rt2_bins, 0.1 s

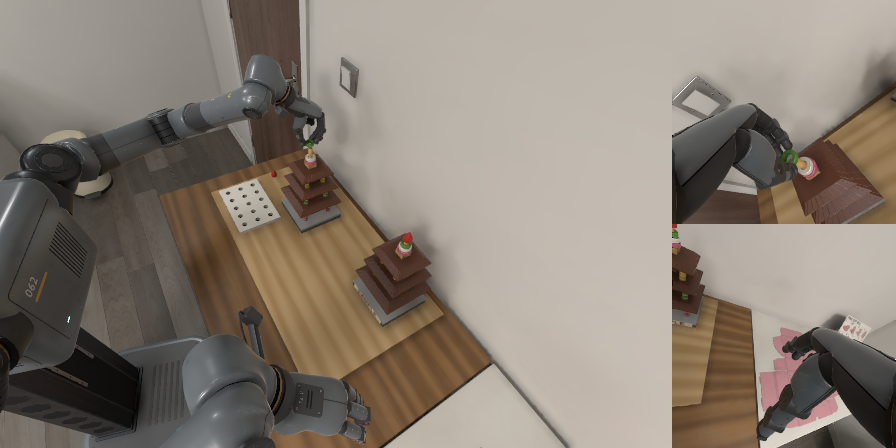R 561 -340 1095, 0 -1 -100, 96 -30 0, 96, tips 17 -13 122, 29 106 123, 6 107 125, -18 107 121. L 671 313 1103, 2 0 -100, -97 -26 -2, 17, tips 17 -27 124, 25 -62 124, 6 -58 124, -13 -42 58. Base. Camera 530 -440 1664, 19 61 -77, 97 -24 5

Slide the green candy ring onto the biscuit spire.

0 128 128 128 128 128 128 0 128 128 128 128 128 128 128 128 128 128 128 128 128 128 127 128 128 128 251 128 128 128 128 128 128 128 128 128 128 128 128 128 128 128
